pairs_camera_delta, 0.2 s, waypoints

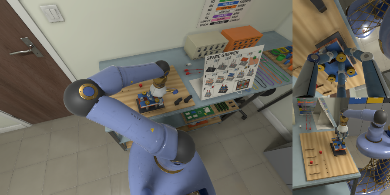R 64 15 729, 0 54 84, -70 60 -39, 27, tips 0 -20 146, 22 4 146, -19 12 146. Base. Head -15 57. Camera 728, 0 -54 -84

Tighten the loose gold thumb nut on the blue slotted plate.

position x=+0 y=-1 z=-2 rotation rx=-0.1 ry=-0.3 rz=-0.5 grip=+1 thumb thumb_x=+0 thumb_y=+2 thumb_z=+0 index index_x=+0 index_y=+0 index_z=+0 middle middle_x=+0 middle_y=+0 middle_z=+0 | base forward=+0 left=+0 turn_left=+0.0 | head pan=+0.3 tilt=+0.0
